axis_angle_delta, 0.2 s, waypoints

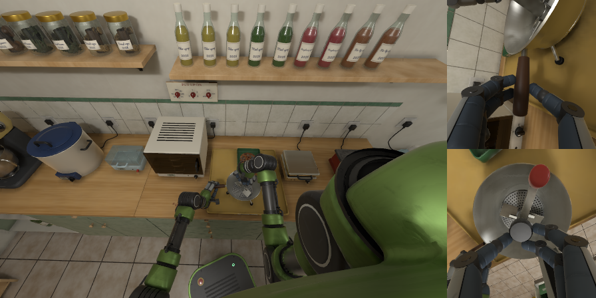R 436 -282 1043, 0 0 -100, -77 -64 0, 20, tips 0 -22 144, 12 24 147, -12 6 141. L 488 -143 984, 55 -71 -43, -48 16 -87, 17, tips 0 19 145, 12 -16 146, -12 -15 146. Base. Camera 101 -29 1824, 58 -24 -78, -38 -92 0

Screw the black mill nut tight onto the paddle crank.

right position: 0.1 -0.3 0.0; rotation: 0.00 0.01 1.00 6.0; gripper: 3.0; thumb: 0.0 -0.5 0.1; index: 0.0 0.5 0.0; middle: 0.0 1.4 0.3
left position: 0.1 0.2 0.0; rotation: 0.49 -0.39 0.78 0.2; gripper: 0.2; thumb: 0.0 -1.0 -0.3; index: 0.0 0.9 -0.3; middle: 0.0 0.9 -0.4
base: 0.0 0.0 0.0
